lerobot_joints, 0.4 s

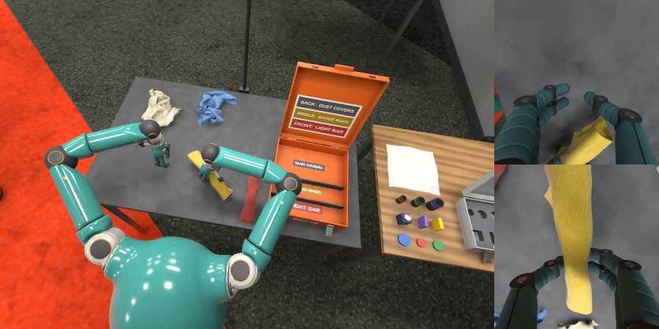R joints 129 54 -74 108 101 -86 -55, 478 -23 93, 9 11 -99, -75 66 0, 29, tips 0 -23 146, 12 23 147, -12 23 147. L joints 143 74 -97 105 -67 85 57, 508 189 104, 0 -1 -100, 100 -1 0, 21, tips 0 20 145, 12 -18 146, -12 -19 147. Torso joints 315. Base. Camera 21 -215 1124, 46 3 -89, 16 -99 5
{"right_j1.pos": 129.4, "right_j2.pos": 53.7, "right_j3.pos": -73.7, "right_j4.pos": 107.9, "right_j5.pos": 100.7, "right_j6.pos": -86.4, "right_j7.pos": -54.8, "right_grip.pos": 23, "right_thumb_x.pos": 0.0, "right_thumb_y.pos": -23.2, "right_thumb_z.pos": 145.8, "right_index_x.pos": 11.5, "right_index_y.pos": 22.6, "right_index_z.pos": 147.4, "right_middle_x.pos": -11.5, "right_middle_y.pos": 22.7, "right_middle_z.pos": 147.2, "left_j1.pos": 143.1, "left_j2.pos": 74.1, "left_j3.pos": -97.4, "left_j4.pos": 105.0, "left_j5.pos": -67.3, "left_j6.pos": 84.8, "left_j7.pos": 56.9, "left_grip.pos": 17, "left_thumb_x.pos": 0.0, "left_thumb_y.pos": 20.1, "left_thumb_z.pos": 144.9, "left_index_x.pos": 11.5, "left_index_y.pos": -18.2, "left_index_z.pos": 146.2, "left_middle_x.pos": -11.5, "left_middle_y.pos": -18.6, "left_middle_z.pos": 146.6, "t1.pos": 315.2, "forward.pos": 0.0, "left.pos": 0.0, "turn_left.pos": 0.0}

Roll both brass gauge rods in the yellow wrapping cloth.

{"right_j1.pos": 131.0, "right_j2.pos": 53.8, "right_j3.pos": -74.7, "right_j4.pos": 111.0, "right_j5.pos": 99.5, "right_j6.pos": -87.3, "right_j7.pos": -34.7, "right_grip.pos": 11, "right_thumb_x.pos": 0.0, "right_thumb_y.pos": 8.8, "right_thumb_z.pos": 130.1, "right_index_x.pos": 11.5, "right_index_y.pos": -4.5, "right_index_z.pos": 136.8, "right_middle_x.pos": -11.5, "right_middle_y.pos": -2.9, "right_middle_z.pos": 137.4, "left_j1.pos": 143.3, "left_j2.pos": 73.8, "left_j3.pos": -97.1, "left_j4.pos": 106.2, "left_j5.pos": -67.2, "left_j6.pos": 84.5, "left_j7.pos": 58.4, "left_grip.pos": 17, "left_thumb_x.pos": 0.0, "left_thumb_y.pos": 20.7, "left_thumb_z.pos": 145.8, "left_index_x.pos": 11.5, "left_index_y.pos": -18.1, "left_index_z.pos": 146.2, "left_middle_x.pos": -11.5, "left_middle_y.pos": -18.5, "left_middle_z.pos": 146.6, "t1.pos": 315.3, "forward.pos": 0.2, "left.pos": 0.0, "turn_left.pos": 0.0}
